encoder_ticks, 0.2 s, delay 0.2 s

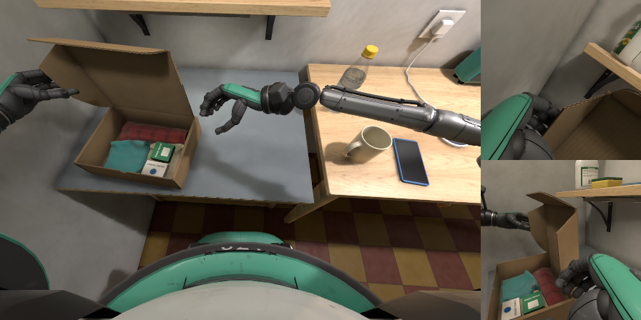R joints 70 47 -85 112 103 -19 8, 420 69 190, -29 67 -68, 74 61 29, 42, tips 15 19 124, 21 76 125, 4 75 125, -12 76 122, -28 78 109. L joints -38 67 33 103 132 -14 12, 513 440 221, 57 -74 -36, -79 -61 -1, 50, tips 15 -14 124, 21 -79 126, 4 -80 126, -12 -80 121, -27 -82 110. Torso joints 235. Base. Head 0 55. Camera 127 0 546, 46 0 -89, 0 -100 0
2849,2581,1086,3317,3217,1834,2140,42,15,19,124,21,76,125,4,75,125,-12,76,122,-28,78,109,1614,2808,2429,3224,3553,1885,2184,50,15,-14,124,21,-79,126,4,-80,126,-12,-80,121,-27,-82,110,235,0,0,2048,2049,2673

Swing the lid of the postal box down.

2794,2588,1157,3278,3324,1847,2151,42,15,18,124,21,76,125,4,75,125,-12,76,122,-28,78,109,1615,2809,2429,3224,3553,1885,2184,50,15,-15,124,20,-78,125,4,-80,126,-12,-81,121,-27,-82,110,235,0,0,2048,2049,2673
